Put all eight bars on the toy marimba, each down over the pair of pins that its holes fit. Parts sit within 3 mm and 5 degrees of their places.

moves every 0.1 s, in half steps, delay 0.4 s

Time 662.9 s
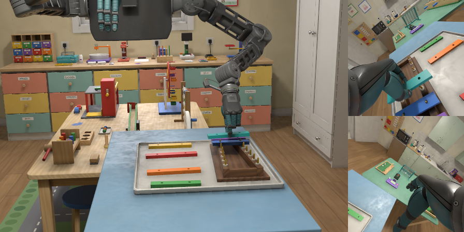C514 R457514574500600500506500400096t515488623i521606624m504606625r487607622e377494637 L547613635500600500493500600010t515471624i515434625m506457565r490459557e587539736

hold
hold
hold
L500502500498502501500
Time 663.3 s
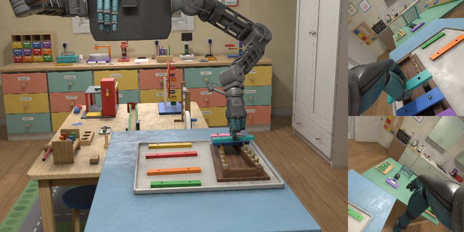C514 R457514574500600500506500400096t515488623i521606624m504606625r487607622e377494637 L549616635500600500493500600010t515471624i515434625m506456563r490458556e587538737

L498506501498504504500
L500510503
L500510503
L498510501
L500512500
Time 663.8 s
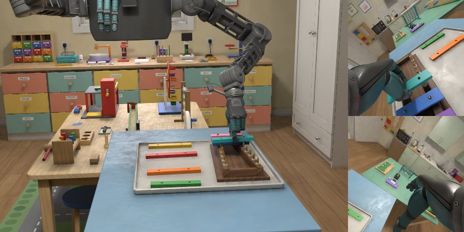C514 R457514574500600500506500400096t515488623i521606624m504606625r487607622e377494637 L549616635499600499494500600010t515471624i515434625m506456563r490458556e587538737

L500512500
L500510500
L500510500
L500510500
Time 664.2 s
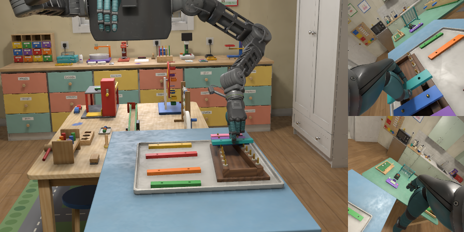C514 R457514574500600500506500400096t515488623i521606624m504606625r487607622e377494637 L549619636498600499495500600010t515471624i515434625m506456563r490458556e587538737

L500512500
L500512500
L500508500
hold
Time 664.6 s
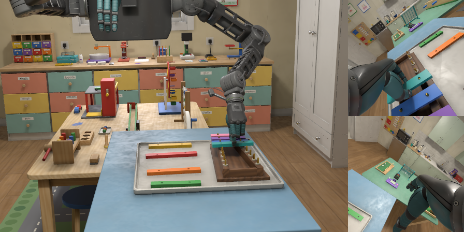C514 R457514574500600500506500400096t515488623i521606624m504606625r487607622e377494637 L549621636498600499495500600010t515471624i515434625m506456563r490458556e586540737

hold
L502502499t500494499i501505499
L500500497t500501500i500501500
L500490497t500502500i500498500
L498478497t500502500i500497500
